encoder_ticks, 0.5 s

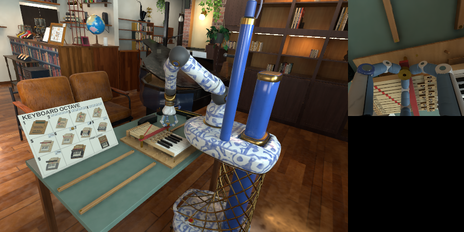R joints -64 51 -60 135 75 44 167, 374 62 77, 0 -1 -100, -76 65 -1, 20, tips 0 -20 132, 15 8 132, -16 7 132. Torso joints 575. Base. Camera -363 1015 650, 54 -75 -38, -79 -61 8
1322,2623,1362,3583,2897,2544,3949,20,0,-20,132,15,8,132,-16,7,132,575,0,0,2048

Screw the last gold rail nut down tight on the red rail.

1358,2578,1404,3582,2858,2496,3607,27,0,-24,132,17,9,132,-19,9,132,574,0,0,2048
